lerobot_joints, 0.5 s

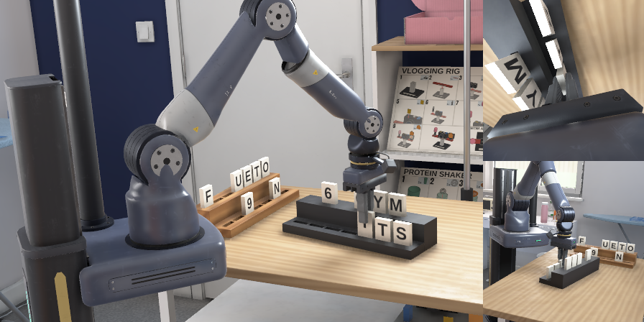R joints -4 51 83 0 46 65, 544 32 872, 0 0 -100, -88 -47 0, 11. Torso joints 544. Base. Camera -296 -1511 1472, 32 91 -25, 93 -35 -7
{"j1.pos": -3.7, "j2.pos": 51.1, "j3.pos": 83.0, "j4.pos": 0.4, "j5.pos": 46.0, "j6.pos": 65.5, "grip.pos": 10, "t1.pos": 543.6, "forward.pos": 0.0, "left.pos": 0.0, "turn_left.pos": 0.0}

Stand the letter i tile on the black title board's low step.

{"j1.pos": -3.6, "j2.pos": 52.2, "j3.pos": 83.1, "j4.pos": 0.6, "j5.pos": 44.7, "j6.pos": 65.3, "grip.pos": 0, "t1.pos": 543.6, "forward.pos": 0.0, "left.pos": 0.2, "turn_left.pos": 0.0}
